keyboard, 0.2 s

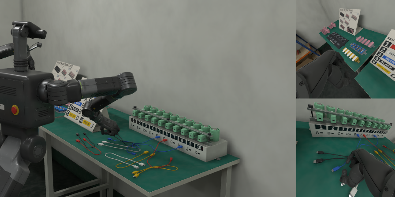R -206 737 2050, -2 94 34, 100 0 5, 12, tips 18 28 106, 18 66 108, 7 44 74, -10 40 66, -21 39 60. L -715 455 2398, 30 95 -1, 30 -11 -95, 14, tips 17 -27 107, 17 -67 108, 7 -44 74, -10 -40 66, -21 -39 59. Base. Camera 776, 0 25 97, 100 -1 0

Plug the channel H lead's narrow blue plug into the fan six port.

R> d4 r19 s4 e4
